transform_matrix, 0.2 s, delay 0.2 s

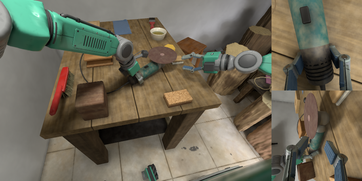R 508 -375 101, 71 57 -40, -39 -16 -91, 37. L 553 -157 20, 16 -34 -93, -91 -42 0, 49. Camera 117 -26 468, 62 -18 -77, -28 -96 0
right matrix: 0.585 -0.385 0.714 0.508 -0.804 -0.162 0.572 -0.375 -0.105 -0.908 -0.405 0.101; gripper: 0.037
left matrix: 0.391 -0.907 0.155 0.553 -0.842 -0.420 -0.338 -0.157 0.372 0.001 -0.928 0.020; gripper: 0.049

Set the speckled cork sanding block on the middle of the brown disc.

right matrix: 0.512 -0.524 0.681 0.491 -0.848 -0.180 0.498 -0.363 -0.138 -0.833 -0.536 0.108; gripper: 0.039
left matrix: 0.386 -0.910 0.153 0.553 -0.844 -0.415 -0.339 -0.157 0.372 0.002 -0.928 0.020; gripper: 0.039
